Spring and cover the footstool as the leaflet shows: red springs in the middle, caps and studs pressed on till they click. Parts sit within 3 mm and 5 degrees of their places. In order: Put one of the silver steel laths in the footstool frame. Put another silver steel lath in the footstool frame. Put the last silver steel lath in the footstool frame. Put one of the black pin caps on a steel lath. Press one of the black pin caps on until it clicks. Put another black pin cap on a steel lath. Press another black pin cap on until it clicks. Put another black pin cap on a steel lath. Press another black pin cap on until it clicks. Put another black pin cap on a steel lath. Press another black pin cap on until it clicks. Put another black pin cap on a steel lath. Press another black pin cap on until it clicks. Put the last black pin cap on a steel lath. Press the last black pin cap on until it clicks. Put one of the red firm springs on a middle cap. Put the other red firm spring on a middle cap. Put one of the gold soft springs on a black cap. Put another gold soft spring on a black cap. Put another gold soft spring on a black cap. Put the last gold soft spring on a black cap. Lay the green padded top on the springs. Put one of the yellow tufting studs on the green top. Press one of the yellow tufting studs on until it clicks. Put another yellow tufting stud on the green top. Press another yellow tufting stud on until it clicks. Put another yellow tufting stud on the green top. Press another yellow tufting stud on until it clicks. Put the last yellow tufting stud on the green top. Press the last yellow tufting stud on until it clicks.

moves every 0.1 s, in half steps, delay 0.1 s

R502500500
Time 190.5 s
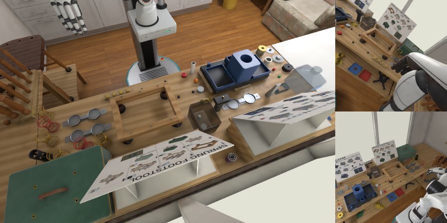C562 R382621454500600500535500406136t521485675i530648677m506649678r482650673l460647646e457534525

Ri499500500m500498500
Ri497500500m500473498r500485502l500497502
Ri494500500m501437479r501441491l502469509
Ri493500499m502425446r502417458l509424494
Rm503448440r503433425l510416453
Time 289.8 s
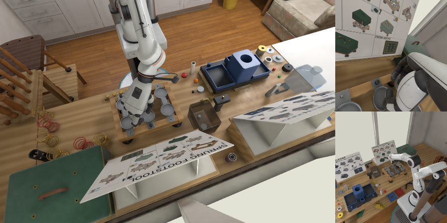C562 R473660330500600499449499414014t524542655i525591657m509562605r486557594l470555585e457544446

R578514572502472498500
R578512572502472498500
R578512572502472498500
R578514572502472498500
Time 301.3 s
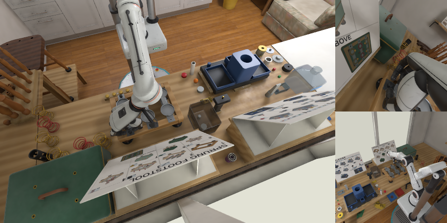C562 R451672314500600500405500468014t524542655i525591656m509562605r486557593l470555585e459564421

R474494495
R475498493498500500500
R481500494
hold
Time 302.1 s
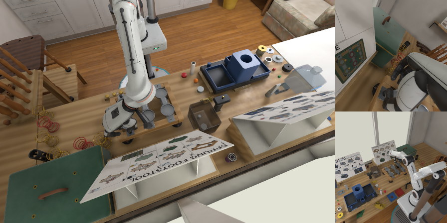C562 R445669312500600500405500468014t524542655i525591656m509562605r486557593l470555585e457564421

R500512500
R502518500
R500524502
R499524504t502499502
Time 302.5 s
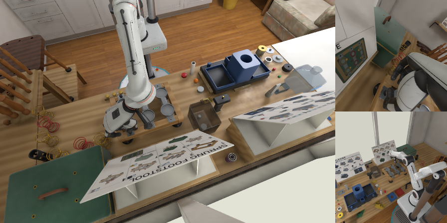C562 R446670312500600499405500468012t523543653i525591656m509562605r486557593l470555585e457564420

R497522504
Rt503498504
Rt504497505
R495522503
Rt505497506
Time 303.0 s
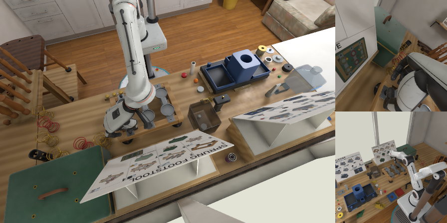C562 R446671312501600499405501468012t522544652i525591656m509562605r486557593l470555585e457565420

Rt505497506
Rt505497506
R498524502t505496506
R500494500t505496506
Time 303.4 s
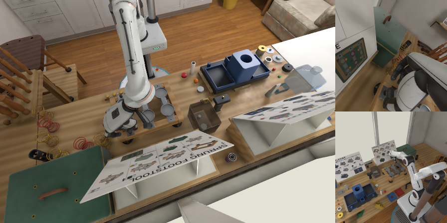C562 R446670312502600499405501468012t523543653i525591656m509562605r486557593l470555585e456564420

R500482500t505496506
R500482500
Rt499501499
Rt497503496
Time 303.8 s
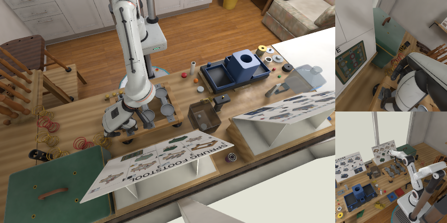C562 R446668311500600500405500468016t528539659i525591656m509562605r486557593l470555585e456564421

hold
Rt498501498
Rt499499501i499502503
Rt499490511i497513514
Rt499470521i496534521
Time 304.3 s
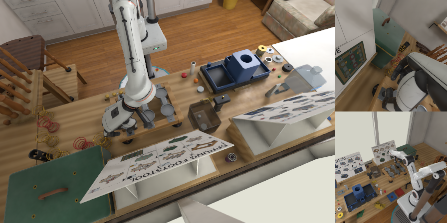C562 R446667312500600500405500468014t525542655i525592657m509562605r486557593l470555585e457564421

Rt500458519i498546515
Rt499454508i501537503
Rt497474499i501518498
Rt498487497i501507498
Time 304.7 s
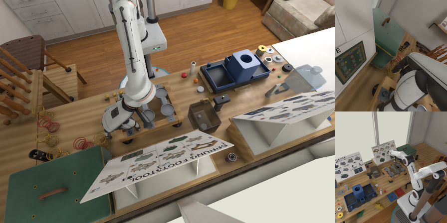C562 R446667312500600500405500468075t524504678i521637679m509562605r486557593l470555585e457564421

Rt499495499
Ri500501500
hold
hold
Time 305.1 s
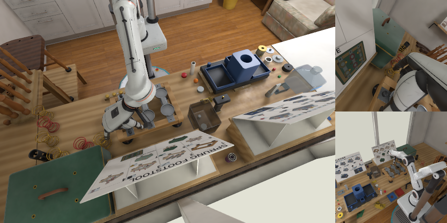C562 R446667312500600500405500468100t521484675i522649676m509562605r486557593l470555585e457564421

hold
R517472509500492500500t500511502i500495502
R540448516502482500500t500516502i500489502
R565444524500474500500t500515501i500488502
R582464530500472500500t500510499i500492499
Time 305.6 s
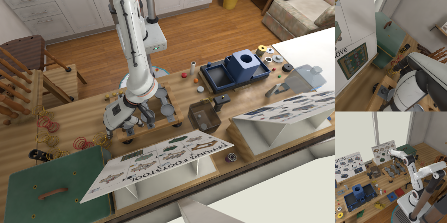C562 R450662313500600500408500462086t522495677i522641679m509562605r486557593l470555585e457560424

R595476534502472500500t500509500i500498498
R595486534502472500500t500512500
R595490534502472498500t499513500i499494499
R595494534502472498500t499510500i499490500
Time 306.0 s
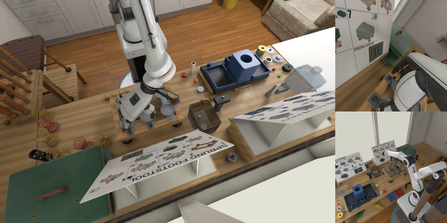C562 R467656319499600500416499445069t522507677i522631679m509562605r486557593l470555585e462554433

R597496534500470498500t500509500i500489500
R597498534500470498500t500509500i500489500
R597494534502472498500t500508500i500490500
R595496534502472498500t500508500i500489500
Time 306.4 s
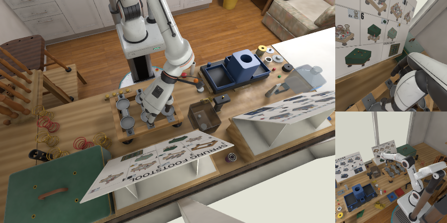C562 R492655327498600501433499426046t521522677i521618678m509562605r486557593l470555585e467551440

R595498534501472496500t500508500i500488500
R597496534501472496500t500509500i500487500
R596496530502470498500t500510500i500487500
R599496525502470498500t500511500i500487500
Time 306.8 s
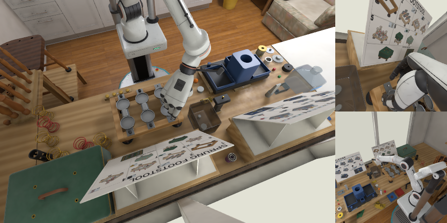C562 R514655335498600501450500413028t521533677i521602678m509562605r486557593l470555585e473550444

R599496512500472498500t500503499i500495499l500500499
R600494500500472498500t501505498i501493498m500500496r500500496l501501497
R595496481500472498500t500502500i500497500m499500501r500500501l501500500
R589496460501472496500t500502500i500497500m500499500r500500501l501500500
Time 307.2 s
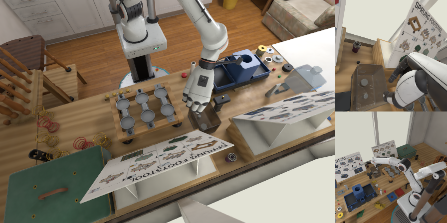C562 R536654338497600501471501404014t521541676i522590677m509562604r486558592l470556583e480554444

R573494434501470496500t500502500i500497500m500500497r500500497l500500498
R554494417500470498500t500500501i500501500m500500501r500500501l500500501
R538498407499472496500t500501500i500499500m500500502r500500501l500500501
R530504406499474496500t500500501i500502500r500500503l500500502
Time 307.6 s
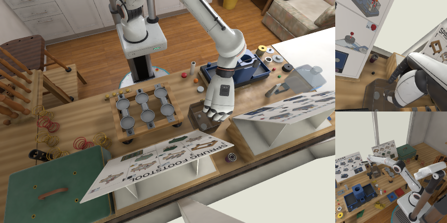C562 R554653325495600502493502400009t522544676i522587678m509562602r486557591l470556583e488566434

R524514417499476496500m500500501
R518526426499478496500i499501500
R513534443497480495500
R505540464497484495500t500500499
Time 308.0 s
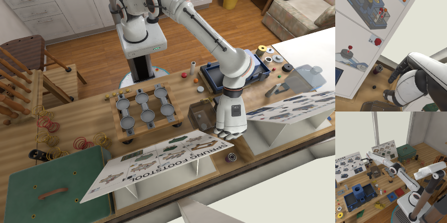C562 R560657308495600503512504401010t522544677i522589678m509562605r486557594l469556584e492586421

R501532482496490497500
hold
R494500497
hold
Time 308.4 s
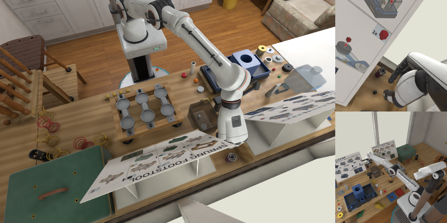C562 R562664303495600502521503402010t522544676i522589678m509562605r486557594l469556585e492594417

hold
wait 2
R496498501
hold
R496498501
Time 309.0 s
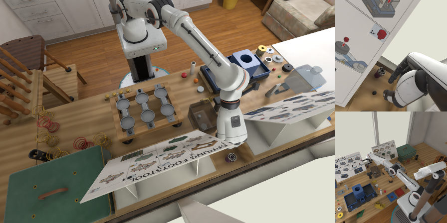C562 R561663302496600501521502402010t522544676i522589678m509562605r486557594l469556584e492593417

hold
hold
R498520502
R500544502500500498500
R500558502500500498500
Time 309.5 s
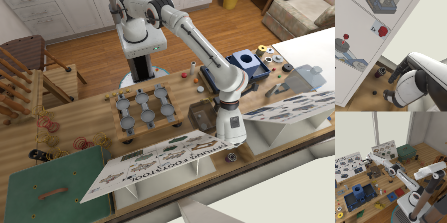C562 R561665302496600501521502402010t522544676i522589678m509562605r486557594l469556584e492593417

R498554502
R498550502
R498548502i501500500m499500500l501500500
R498540502
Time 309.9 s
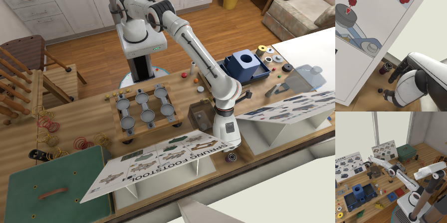C562 R562679302497600501521502402010t522544676i522589678m509562605r486557594l470556585e492596416

R498528502
R498514502
R498504502
hold
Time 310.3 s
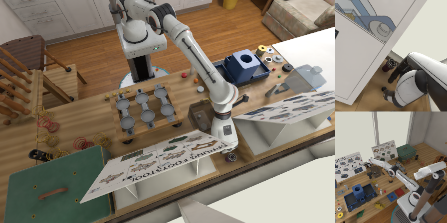C562 R562685302497600501521502402010t522544676i523589678m508562606r486557594l470556585e493599416

hold
hold
R498510502
R496522501
R496526501
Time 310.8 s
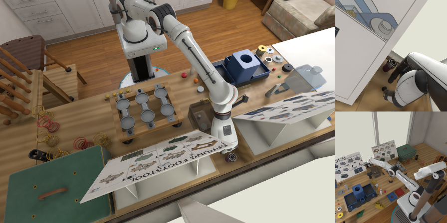C562 R562687302497600501521502402010t522544676i523589678m508562606r486557594l470556585e493599416

R498518502
R498514502
R498512502
Rm499500500
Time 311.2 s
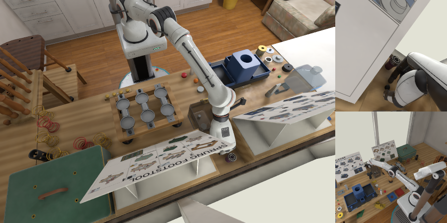C562 R562691302497600501521502402010t522544676i523589678m508562606r486557594l470556585e493602415

hold
Ri500502501
Ri499502501
Rt500501501i500500501
Rt500504500i501497500
Rt500505500i501496500m499500500
Rt500505500i501495500
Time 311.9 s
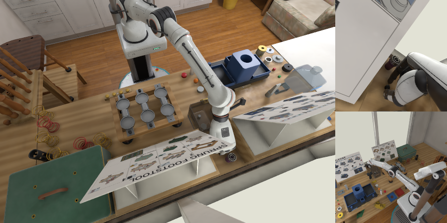C562 R561691302497600501521501402007t522546677i524586678m507562605r486557594l470556585e493602415

Rt500504500
Rt500504500i501495500
Rt499500500i500498500
Rt500504499i500495498m501500498r500500498l500500499
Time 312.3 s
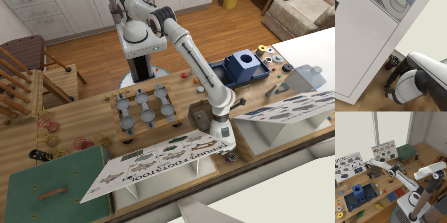C562 R562691302497600500521501402001t522550677i524584679m507562606r486557594l470556585e493602415

Rt500505498m501500495r500500496l500500496
R497492504t501506498i500494498r500500496l501500496
R497482504m501500495r500500496l501501496
R498480502m501500496r500500496l501501496
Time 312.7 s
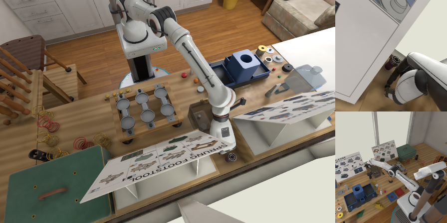C562 R562691302497600501521502402000t521551676i524582678m508562601r486557590l470556581e493602415

Ri500495499m501500496r500501496l500501497
Rm501500496r500501497l500501498
hold
R498494502r499502498l500501499
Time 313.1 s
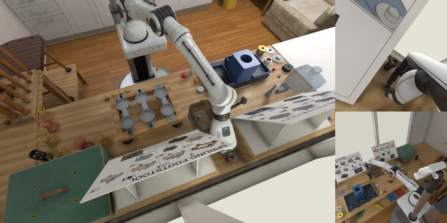C562 R562689302497600501521502402000t521551676i523582679m509562596r486558585l470557577e493601415

R498480502
R498462502
R498446502
R498440502
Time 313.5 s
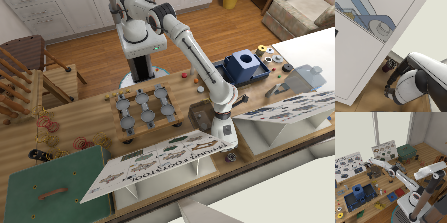C562 R562685302497600501521502402000t521551676i523582679m510562595r486559584l469558576e493599416

R498434502
R497430504500502500500
R494426509500510500500
R490422519500520500500
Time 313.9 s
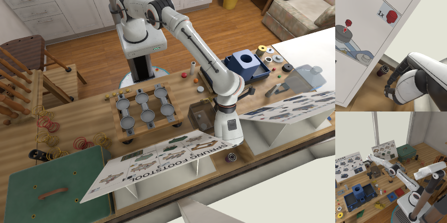C562 R561669302497600501519501402000t521551676i523582679m510562595r485559584l469558576e492593417

R484424542500528500500
R475436567502532502500
R470458586502532502500
R464482593502532502500
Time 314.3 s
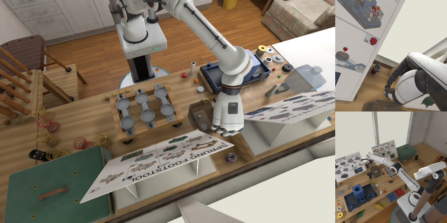C562 R558655313499600501498501400000t521551676i523582679m510562595r485559584l469558576e491579425

R455498597502532502500
R445508596501534504500
R430512581503534505500
R416514560504534503500
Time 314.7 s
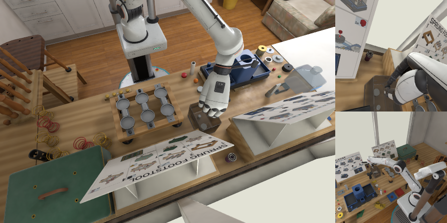C562 R550654331499600500476500403000t521551676i523582679m510562595r485559584l469558576e486561438

R400514532504534503500
R393514508504534503500
R393512486504534503500
R395512474504534503500
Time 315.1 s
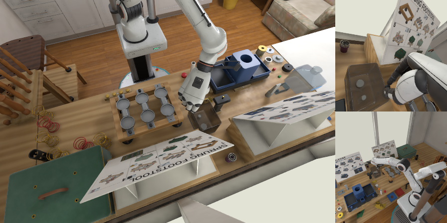C562 R527658338500600502450501414000t521551676i523582679m510562595r485559584l469558576e479554443

R398514469502534502500t499505499i500494498
R406514470502532502500
R423516475502526502500
R442518481500520502500
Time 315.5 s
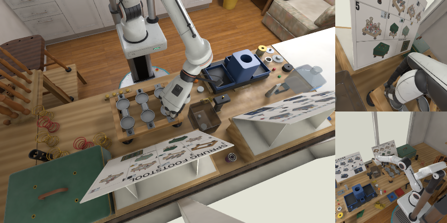C562 R506661331501600503430503428001t520550677i523581678m510562595r485559584l469558576e475555438

R467514490500512502500t502506499
hold
hold
hold
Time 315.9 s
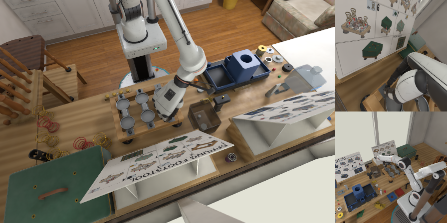C562 R501663329500600503425502434000t521551677i523581678m510562595r485559584l469558576e474557435

R502502502500500502500t500506498i501496499
R504506501
R504508501
R500508500
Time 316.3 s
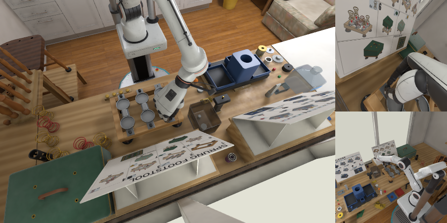C562 R501664329499600503425502434000t521551677i523581678m510562595r485559584l469558576e474558434

R498510502
R497512504
R497512504
hold
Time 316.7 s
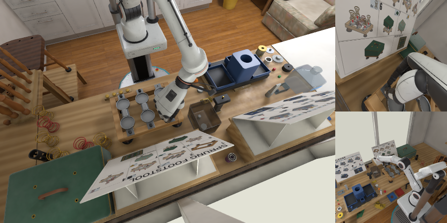C562 R502665329499600503425501434000t520551676i523582678m510562595r485559584l469558576e475558434

hold
hold
R497504506
R497496506
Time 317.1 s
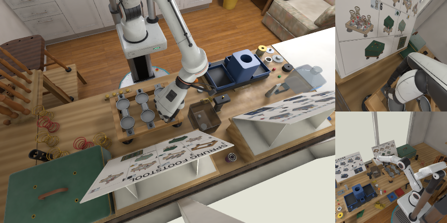C562 R502665329499600503425501434000t520551676i523582678m510562595r485559584l469558576e475558434

R497490504
R497486504
R498488502
hold
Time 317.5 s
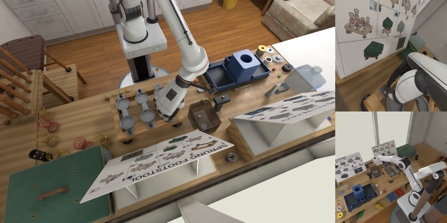C562 R502663329499600503425502434000t520551676i523582678m510562595r485559584l469558576e474557434

hold
R498498502
hold
R497502504
R497508506
R497512506
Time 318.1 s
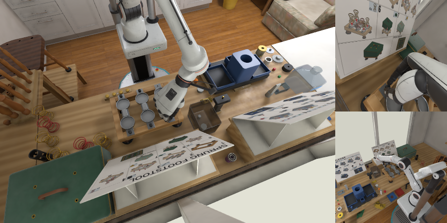C562 R501663329499600503425502434000t520551676i523582678m510562595r485559584l469558576e474557434

R497510504
R498510502
R498512502
R498508502
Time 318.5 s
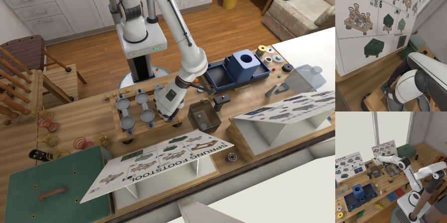C562 R501665330499600503425502434000t520551676i523582678m510562595r485559584l469558576e475558434

hold
hold
Rt500502499i500497499
Rt500501500i500499500
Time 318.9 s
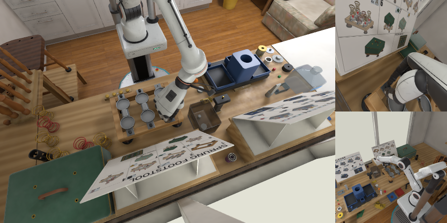C562 R501666330499600503425502433000t520551676i523582678m510562595r485559584l469558576e475558434

Rt500499500i500501500
Rt500499500i500502500
Rt500498500i500503500
Rt500497500i499503500
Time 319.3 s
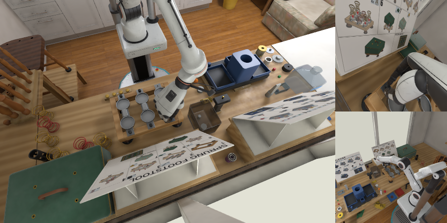C562 R501667330499600503425502434002t520549677i523583678m510562595r485559584l469558576e475558434

R498498502t501491500i499509500m500500503r500500503l500499502
Rt501487500i498516499r500498506l500500504
Rt501487500i499516499m499500503r500498506
Ri500508500m499500503r500498505l500500502
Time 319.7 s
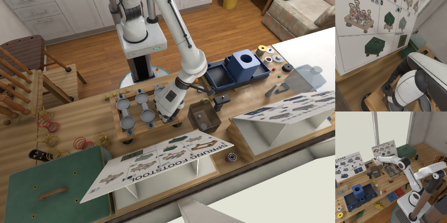C562 R501667330499600503425502434016t521540677i522593678m510562597r486558587l469558578e475558434

Rm500500503r500500503l500500502
Ri500499500m500500503r500500503
Rm500500503l501499502
Rm500500503
Rm500500503
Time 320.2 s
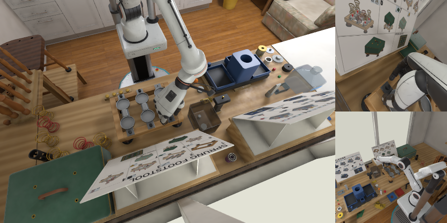C562 R501667330499600503425502434028t521532677i522601678m509562602r486557594l469557582e475558434

Rm500500503l501499501
R498492502
R498480502
R493474497l500499501
R486482489498500500500
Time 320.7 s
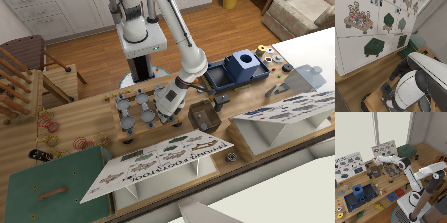C562 R501665330499600503425501434028t521532677i522601678m509562605r486557594l470556584e474557434

R479492484
R477498483496500499500
R476498485
R478498486496500499500
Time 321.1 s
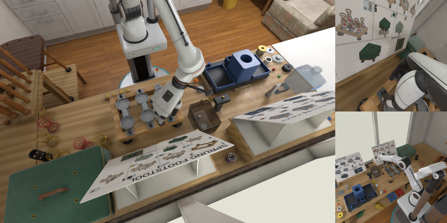C562 R498663327499600502425501434028t521532677i522601678m509562605r486557594l469555584e473557434

R482498488
hold
hold
hold
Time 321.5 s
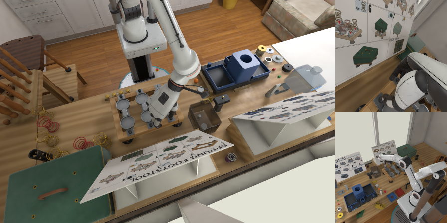C562 R494663324500600500425500434028t521532677i522601678m509562605r486557594l469555584e471557433

hold
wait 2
R500500502
hold
hold
